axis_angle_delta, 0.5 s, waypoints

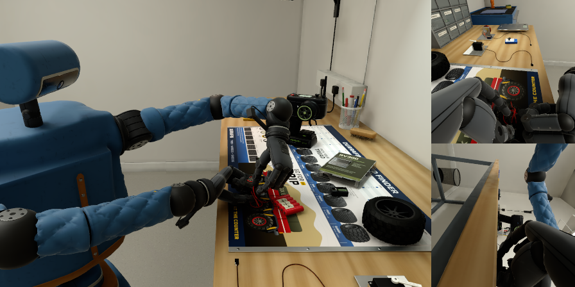R 463 389 917, 53 72 -44, -65 68 34, 10, tips 12 28 123, 25 65 125, 6 45 63, -14 42 57. L 484 403 939, -27 -45 -85, -94 30 15, 6, tips 17 -30 124, 25 -62 125, 6 -44 75, -13 -40 66. Camera 907 -133 1333, -69 63 -37, 68 73 -3

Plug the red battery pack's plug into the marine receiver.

right position: 0.0 0.0 0.0; gripper: 0.0; thumb: 0.7 2.5 -0.8; index: -0.2 -2.3 -1.0; middle: 0.0 0.0 0.0; ring: 0.0 -0.1 0.1
left position: -0.4 -0.5 -0.2; gripper: 0.6; thumb: 0.0 0.0 0.0; index: 0.0 -0.1 0.0; middle: 0.0 0.0 0.0; ring: 0.0 0.1 0.1
